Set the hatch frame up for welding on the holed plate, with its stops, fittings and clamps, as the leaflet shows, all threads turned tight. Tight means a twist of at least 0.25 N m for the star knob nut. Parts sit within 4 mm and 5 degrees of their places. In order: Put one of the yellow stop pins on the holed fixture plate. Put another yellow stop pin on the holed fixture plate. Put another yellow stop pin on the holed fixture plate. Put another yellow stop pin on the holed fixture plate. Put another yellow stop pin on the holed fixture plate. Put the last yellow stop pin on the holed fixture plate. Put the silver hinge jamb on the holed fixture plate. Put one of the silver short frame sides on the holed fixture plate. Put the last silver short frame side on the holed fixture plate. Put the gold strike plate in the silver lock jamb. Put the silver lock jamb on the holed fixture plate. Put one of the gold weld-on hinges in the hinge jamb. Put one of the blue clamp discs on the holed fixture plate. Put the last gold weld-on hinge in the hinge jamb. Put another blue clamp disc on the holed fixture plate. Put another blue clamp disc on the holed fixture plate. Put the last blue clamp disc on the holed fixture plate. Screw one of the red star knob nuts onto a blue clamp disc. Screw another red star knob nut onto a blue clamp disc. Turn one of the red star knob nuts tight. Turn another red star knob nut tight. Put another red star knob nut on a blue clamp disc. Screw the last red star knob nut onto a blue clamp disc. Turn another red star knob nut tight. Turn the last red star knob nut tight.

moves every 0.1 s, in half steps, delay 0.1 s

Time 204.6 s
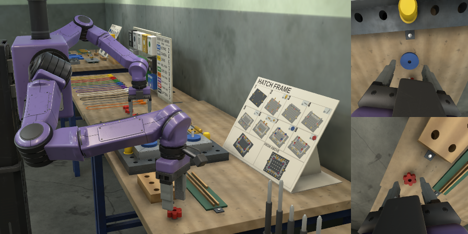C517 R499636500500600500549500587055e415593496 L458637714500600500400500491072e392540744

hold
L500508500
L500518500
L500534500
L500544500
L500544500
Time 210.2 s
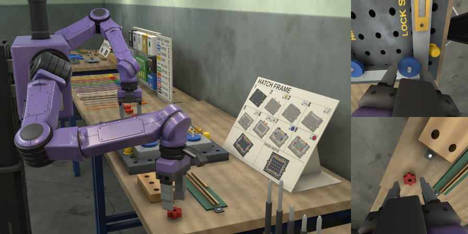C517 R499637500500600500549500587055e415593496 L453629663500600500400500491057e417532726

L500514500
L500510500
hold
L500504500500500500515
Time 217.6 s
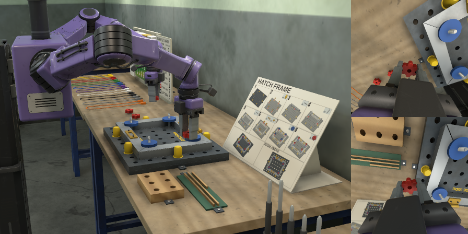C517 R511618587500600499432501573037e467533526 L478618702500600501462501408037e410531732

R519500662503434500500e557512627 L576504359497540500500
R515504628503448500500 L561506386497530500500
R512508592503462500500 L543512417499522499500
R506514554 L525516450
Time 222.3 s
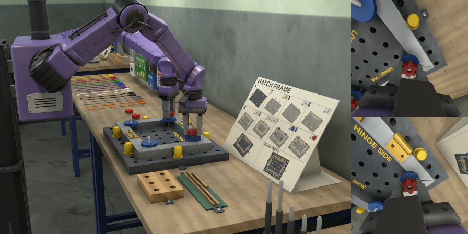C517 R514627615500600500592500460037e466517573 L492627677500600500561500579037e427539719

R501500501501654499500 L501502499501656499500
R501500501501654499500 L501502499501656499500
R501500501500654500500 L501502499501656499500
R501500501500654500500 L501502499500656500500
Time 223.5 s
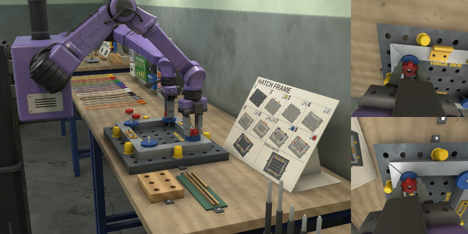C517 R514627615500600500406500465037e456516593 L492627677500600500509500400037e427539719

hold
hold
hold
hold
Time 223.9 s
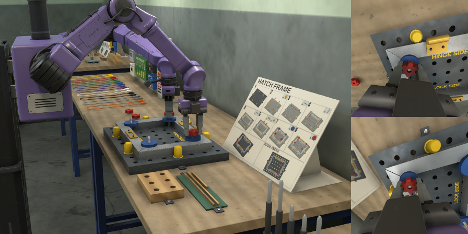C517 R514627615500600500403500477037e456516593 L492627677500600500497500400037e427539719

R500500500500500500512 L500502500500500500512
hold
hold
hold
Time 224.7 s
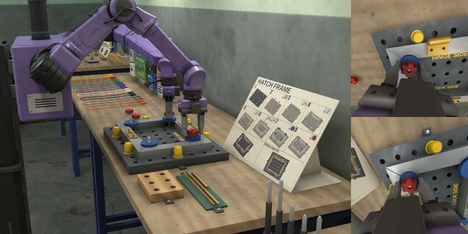C517 R514627615500600500408500461049e457515592 L492627677500600500513500401049e427539719

R500500500500352500500 L499500499499350499500
R500500500500346500500 L499500499500344500500
R500500500500342500500e532504438 L500500500500342500500
R500500500500342500500 L500500500500340500500
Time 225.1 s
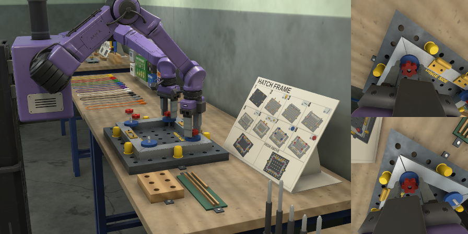C517 R514627616500600500463500407049e461515584 L492627677500600500580500440049e427539719

R501500499500340500500 L500500500500340500500
R501500499500342500500 L500500500499340499500
R501498501501342499500 L500500500499340499500
R500498500500342500500e531522436 L500500500499340499500
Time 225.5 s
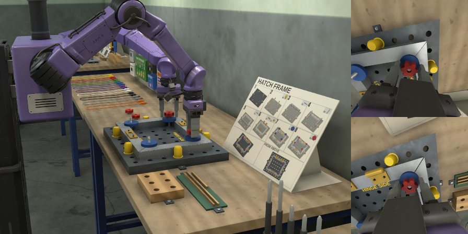C517 R515627615500600500534500406049e465517576 L492627677500600500600500508049e427539719

R500500500499340499500 L500500500500340500500
R500500500499340499500 L500500500500340500500
R501500499500342500500 L500500500500342500500
R500498500500342500500e526540440 L500500500499342499500
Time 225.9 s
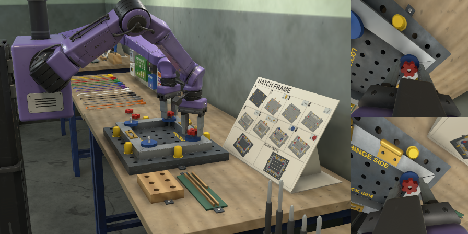C517 R514627615500600500593500463049e469520567 L492627677500600500561500580049e427539719

R500498500500342500500 L500498500499340499500
R500500500500342500500 L499500499499340499500e500496497
R501500499500342500500 L499498499500340500500
R501500499500340500500 L500500500500340500500
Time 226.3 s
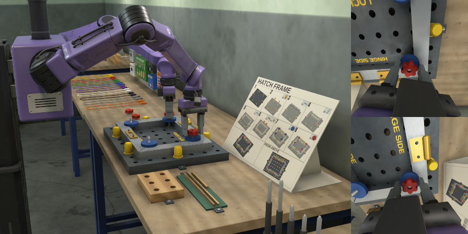C517 R514627616500600500590500543049e473526559 L492627677501600500482500598049e427539719

R501500499500348500500 L500500500500340500500
R500500500501386499500 L500500500500340500500
R500500500501430499500 L500500500500340500500
L500500500500340500500
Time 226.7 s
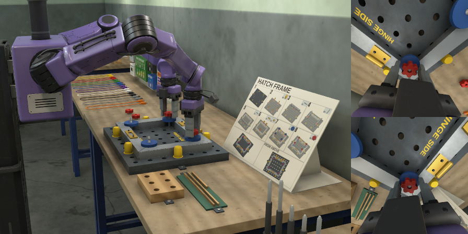C517 R515627615500600500534500594049e475533552 L492627677500600500410500544049e427539719

L500500500499344499500
R500500500500496500500 L500500500499362499500
L499500501499386499500
L499500501499424501500
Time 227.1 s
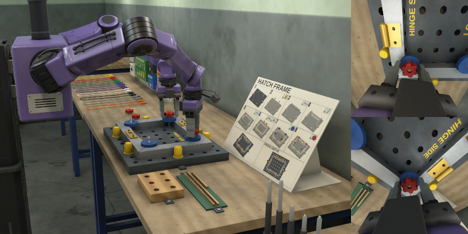C517 R515627615500600501529499596049e475533552 L492627677501600500403501477049e427539719

hold
hold
L500498500500494500500
hold
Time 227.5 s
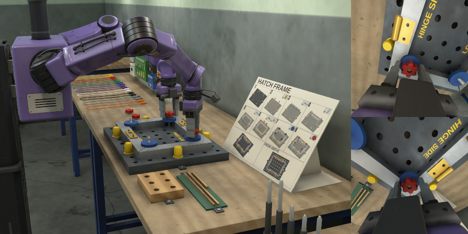C517 R515627615500600500529500596049e475533552 L492628677500600500411500453049e427539719

R500498500500500500479 L500498500500500500479
L500500500
hold
hold
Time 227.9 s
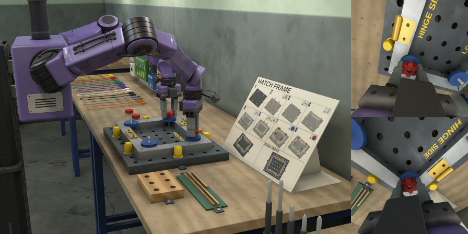C517 R515627615500600500529500596037e475533552 L492627677500600500412500453037e427539719

R500500500500506500500 L500500500500508500500
R500500500500544500500e498492507 L500500500500544500500
R499500501500588500500 L500500500500588500500
R499500501500624500500 L500500500500624500500
R499500501500642500500e487464536 L500500500500644500500
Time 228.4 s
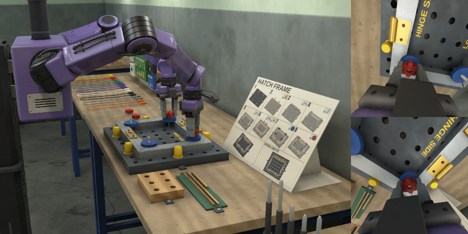C517 R515627615500600500544499590037e475532552 L492627677500600500405500468037e427539719

R499500501500648500500 L500500500500650500500
R500500503500650500500 L500500500500654500500
R500500503500652500500 L500500500500654500500
R500500503500652500500 L501500499500654500500
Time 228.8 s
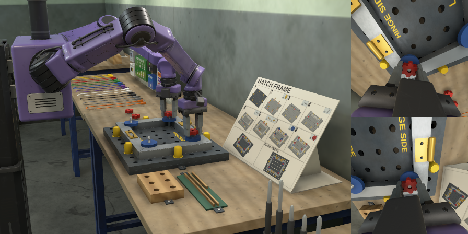C517 R514627615500600500593500536037e473526558 L492627677500600500409500542037e427539719

R501500501500652500500e477466551 L501500499500654500500e502494496
R501500501501652499500 L501500499500654500500
R501500501501652499500 L501500499501654499500
R501500501501654499500 L501500499501654499500
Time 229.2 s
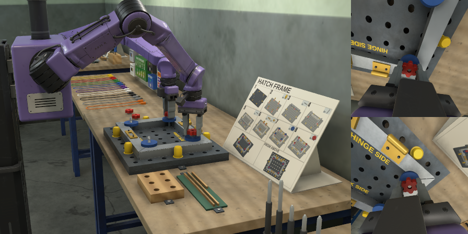C517 R514627615500600500586500450037e469520568 L492627677500600500477500597037e427539719

R501500501501654499500 L500500500500654500500
R501500501501654499500 L500500500500654500500
R501500501501652499500 L500500500500654500500
R501500501501652499500e474490554 L500500500500654500500
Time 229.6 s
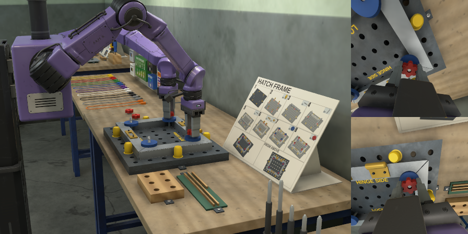C517 R514627615500600500524500403037e464516578 L492627677500600500554500584037e427539719

R501500501501652499500 L500500500500654500500
R503500500501652499500 L500500500500654500500
R503500500501652499500 L500500500500656500500
R503500500501652499500 L500500500500656500500
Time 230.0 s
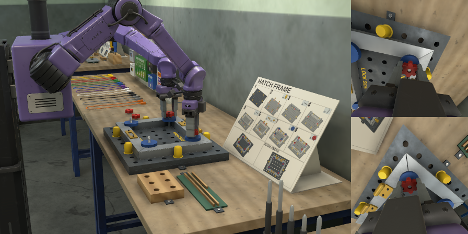C517 R514627615500600500456500410037e461515584 L492628677500600500596500529037e427539719

R503500500501652499500 L500500500500654500500
R501500499500652497500e480502535 L500500500500654500500
R501500499500652497500e488502519 L500500500500654500500
R501500499499652499500 L500500500500654500500
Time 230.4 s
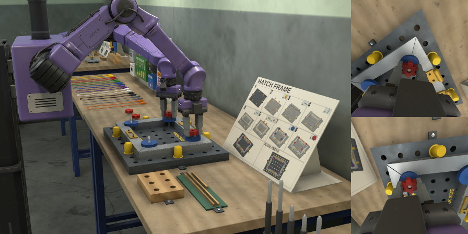C517 R514627616500600500405500469037e457516592 L492628677500600500587500451037e427539719

R501500499499652499500 L500500500500654500500
R501500499499644499500 L500500500500646500500
R500500500499606499500 L500500500500610500500
R500500500499564499500 L500500500500566500500
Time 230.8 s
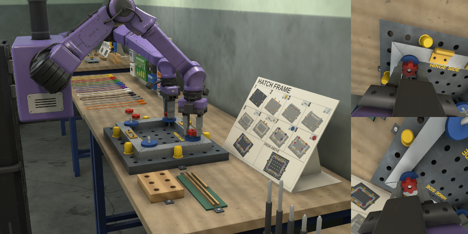C517 R515627616500600501411500546037e455516596 L492628677500600500526500403037e427540719

hold
hold
hold
hold
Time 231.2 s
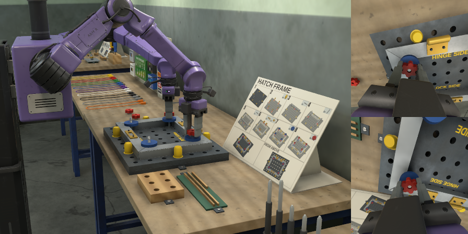C517 R515627616500600501427500568037e454517598 L492628677500600500498500400037e427540719

R500500500499500499512 L500500500500500500512
hold
hold
hold
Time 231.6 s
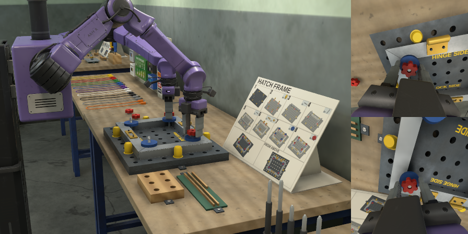C517 R515627616500600500427500568049e453517599 L492628677500600500497500400049e427540719

R499498499500492500500 L500500500500494500500
R499500499500454500500 L500500500500454500500
R499500499500408500500 L500500500500410500500e500494497
R500500500500370500500 L499500499500370500500
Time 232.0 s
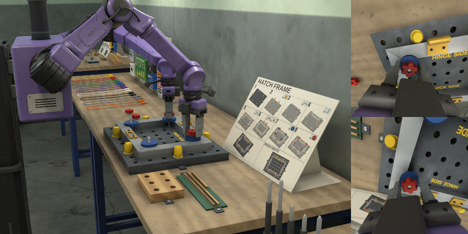C517 R514627615501600500424500565049e453517598 L492628677500600500502500400049e427540719

R501500499500352500500 L500500500500352500500
R500500500500344500500 L500500497499344499500
R500500500500342500500e532496440 L500500500499342499500
R501498501500342500500 L500500500499340499500
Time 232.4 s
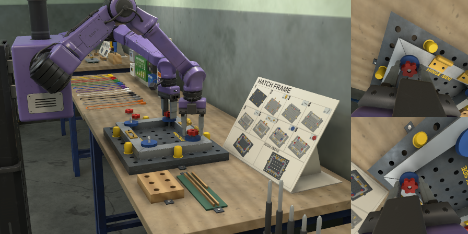C517 R514627615500600500400500500049e457516592 L492628677500600500566500425049e427539719

R500498500500342500500 L500500500500340500500
R500498500500342500500 L500498500500340500500
R500500500500340500500 L500498500500340500500
R500500500500340500500e534514436 L500500500500340500500
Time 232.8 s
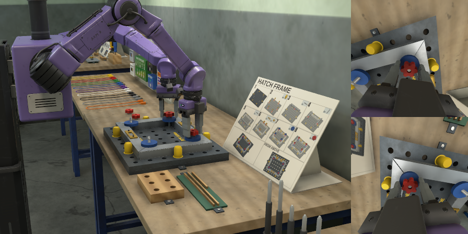C517 R514627615500600500433500426049e462515583 L492628677500600500600500498049e427539719

R500500500499340499500 L500500500500340500500
R501498501499342499500 L500500500500340500500
R500500500499342499500e531526436 L499500499500340500500e500494497
R500500500500342500500 L499500499499340499500
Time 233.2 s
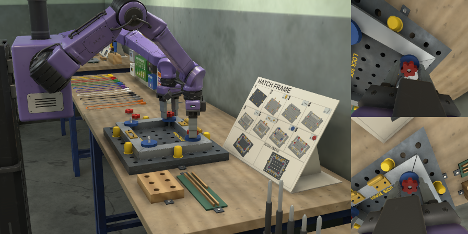C517 R514627615500600500520500402049e467518571 L492628677500600500560500580049e427539719

R501500499500342500500 L500500500499340499500
R501500499500342500500 L500500500500342500500
R501500499500342500500 L500500500500340500500
R500498500499342499500e522542447 L500500500500340500500
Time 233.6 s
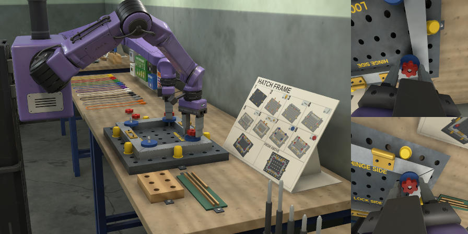C517 R514627615500600500586500449049e472524562 L492628677500600500482500598049e427539719

R500500500499342499500 L500500500500340500500
R500498500499340499500 L500500500500340500500
R501500499500340500500 L500498500500340500500
R500500500500340500500e517546460 L500498500500340500500e500494497
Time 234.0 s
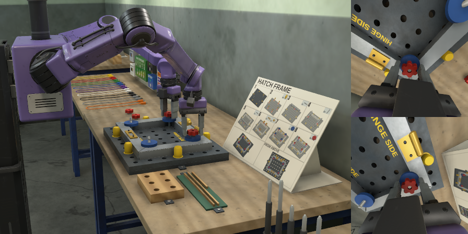C517 R514627615500600500596500529049e474530555 L492628677500600500415500552049e427539719

R500500500500344500500 L500500500500344500500
R500500500499362499500 L500500500500362500500
R501500499499388499500 L500500500500386500500
R500500500500426500500 L499500501500424500500
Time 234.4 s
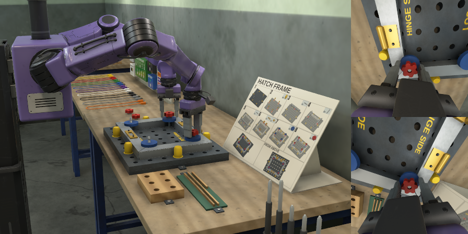C517 R514627615500600500546500589049e476536550 L492628677500600500403500476049e427539718

R500500500500458500500
Re502510493
hold
hold
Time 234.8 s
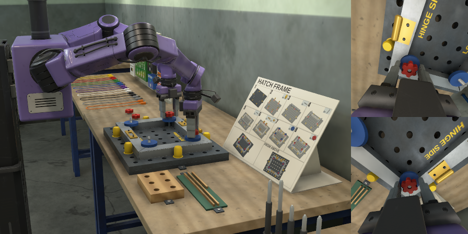C517 R515627615500600500523500597049e477538549 L492628677500600500412500453049e427539719

R500500500500500500479 L499500499500500500479
hold
hold
hold
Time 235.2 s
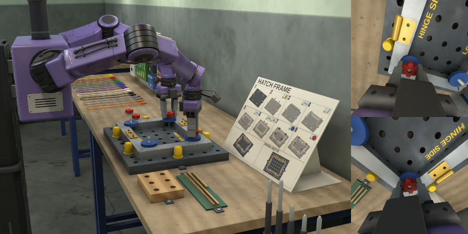C517 R515627615500600500523500597037e477538549 L492628677500600500412500453037e427539719

R500500500500508500500 L500500500500508500500
R500500500500546500500 L500500500500544500500
R500500500500590500500 L500500500500588500500
R500500500500628500500e491466522 L500500500500624500500
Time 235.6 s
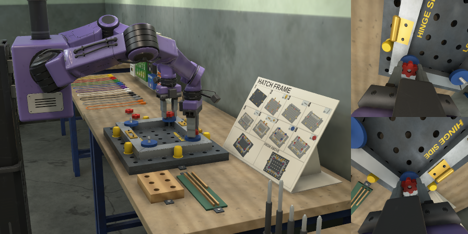C517 R515627615500600500532500595037e477537549 L492628677500600500408500461037e427539719

R499500501500646500500 L500500500500644500500
R499500501500654500500 L500500500500650500500
R500500503501656499500 L500500500500654500500
R500500503501658499500e483458540 L500500500500654500500
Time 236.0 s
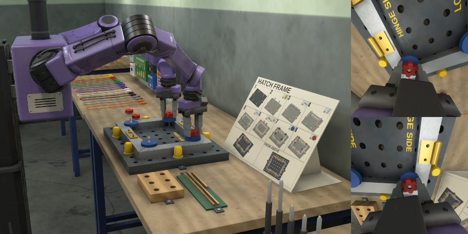C517 R514627615500600500592500539037e475530555 L492628677500600500409500542037e427539719

R500500503501658499500 L500500500500654500500
R501500501501658499500 L501500499500654500500
R501500501501656499500 L501500499500654500500
R501500501501656499500 L501500499500654500500
